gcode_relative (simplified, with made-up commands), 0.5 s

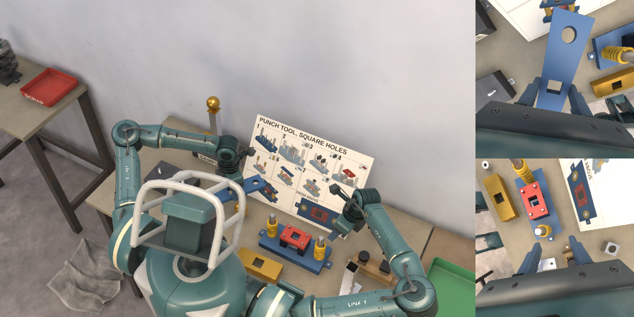R 428 -218 168, 3 30 -95, 99 -11 -1, 54. L 414 147 149, 1 0 -100, -58 -81 -1, 54. Base. Camera -396 -442 1429, 55 38 -75, 52 -85 -5

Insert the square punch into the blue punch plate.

T1 G91 G1 X17.7 Y-118.5 Z-18.2 A-12.4 B1.2 C4.7 S54.2
T2 G91 G1 X-5.0 Y-84.4 Z23.8 A0.2 B0.1 C-19.9 S43.8
